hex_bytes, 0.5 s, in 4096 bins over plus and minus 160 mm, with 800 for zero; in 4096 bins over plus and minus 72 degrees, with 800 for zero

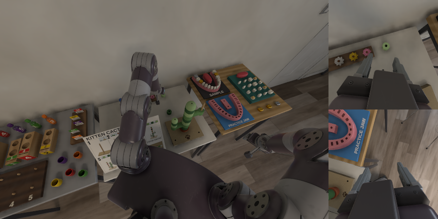R 491 670 219, 31 90 30, 71 -1 -70, 78. L -38 731 646, 9 80 59, 99 0 -15, 60. Base. Head 25 57. Camera 888, 0 84 55, 100 0 0

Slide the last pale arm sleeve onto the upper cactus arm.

8008008008008008002AA8A1894D627ED8A281D5D8800800800800800
